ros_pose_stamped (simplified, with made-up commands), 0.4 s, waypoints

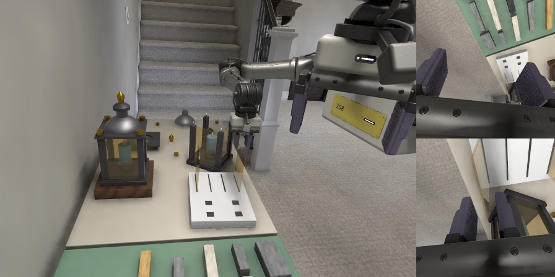R 386 -141 195, 0 0 -100, 99 -16 0, 28. L 498 382 483, 0 0 -100, 77 -64 0, 94. Base. Camera 741 629 603, -26 -86 -43, -96 26 7
right_pose: {position: {x: 0.3856, y: -0.1411, z: 0.1952}, orientation: {x: 0.762, y: 0.647, z: 0.000, w: 0.001}}
right_gripper: {position: 0.0275}
left_pose: {position: {x: 0.4979, y: 0.3824, z: 0.4829}, orientation: {x: -0.907, y: -0.422, z: 0.002, w: 0.000}}
left_gripper: {position: 0.0940}
base: {forward: 0.0000, left: 0.0000, turn_left: 0.000}

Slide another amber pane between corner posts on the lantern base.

right_pose: {position: {x: 0.3861, y: -0.1410, z: 0.1436}, orientation: {x: 0.765, y: 0.644, z: 0.000, w: 0.001}}
left_pose: {position: {x: 0.4982, y: 0.3827, z: 0.4831}, orientation: {x: -0.907, y: -0.422, z: 0.002, w: 0.000}}
